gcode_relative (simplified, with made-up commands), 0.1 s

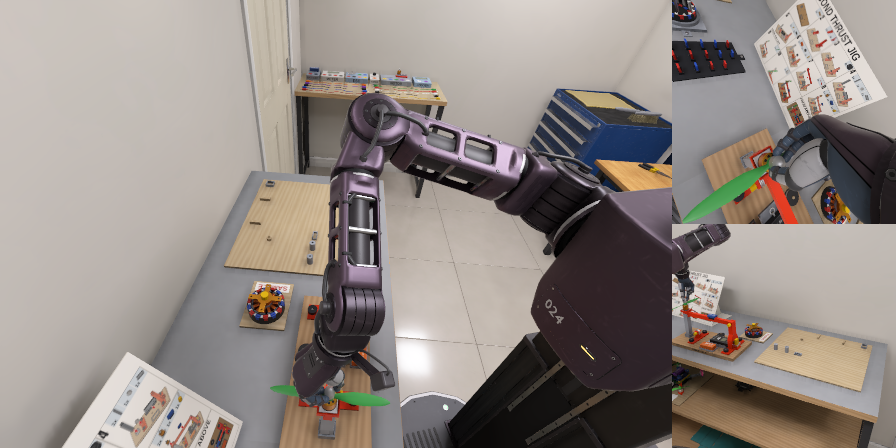R 451 -37 1080, -33 -5 -94, 93 16 -34, 12, tips 13 27 104, 20 50 105, 5 53 105, -9 36 48, -18 35 43. Base. Camera 501 153 1614, -17 -73 -66, -98 19 4

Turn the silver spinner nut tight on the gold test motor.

G91 G1 X0.0 Y-0.1 Z0.5 A-0.2 B0.1 C-8.0 S0.0
